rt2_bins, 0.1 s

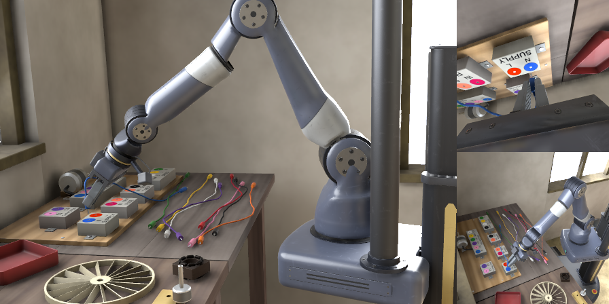R 594 234 93, 59 17 -79, -29 96 -1, 11. Base. Camera -314 1203 458, 48 -86 -20, -88 -48 -4

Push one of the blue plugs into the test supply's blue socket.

0 127 128 126 128 128 128 255 128 128 128
